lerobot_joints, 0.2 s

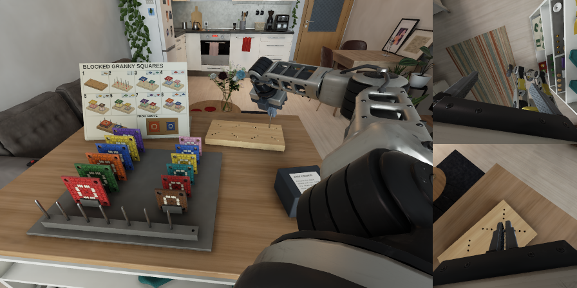R joints 117 89 -121 71 -122 80 -100, 335 -744 124, -4 -56 -82, -100 7 0, 5. L joints 114 83 -84 127 -68 112 -132, 290 330 241, 0 0 -100, 0 -100 0, 110. Torso joints 406. Base. Head -53 34. Camera 93 -71 447, 49 -66 -56, -80 -60 0
{"right_j1.pos": 117.1, "right_j2.pos": 88.8, "right_j3.pos": -120.6, "right_j4.pos": 71.2, "right_j5.pos": -122.3, "right_j6.pos": 79.7, "right_j7.pos": -100.0, "right_grip.pos": 4, "left_j1.pos": 114.2, "left_j2.pos": 82.9, "left_j3.pos": -83.6, "left_j4.pos": 126.9, "left_j5.pos": -68.3, "left_j6.pos": 111.9, "left_j7.pos": -131.6, "left_grip.pos": 100, "t1.pos": 405.8, "forward.pos": 0.0, "left.pos": 0.0, "turn_left.pos": 0.0, "pan.pos": -53.4, "tilt.pos": 34.1}

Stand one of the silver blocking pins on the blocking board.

{"right_j1.pos": 112.2, "right_j2.pos": 84.3, "right_j3.pos": -122.2, "right_j4.pos": 59.3, "right_j5.pos": -116.7, "right_j6.pos": 70.8, "right_j7.pos": -104.7, "right_grip.pos": 0, "left_j1.pos": 114.2, "left_j2.pos": 83.0, "left_j3.pos": -83.6, "left_j4.pos": 126.9, "left_j5.pos": -68.3, "left_j6.pos": 112.0, "left_j7.pos": -131.6, "left_grip.pos": 100, "t1.pos": 405.8, "forward.pos": 0.0, "left.pos": 0.0, "turn_left.pos": 0.0, "pan.pos": -53.3, "tilt.pos": 34.1}
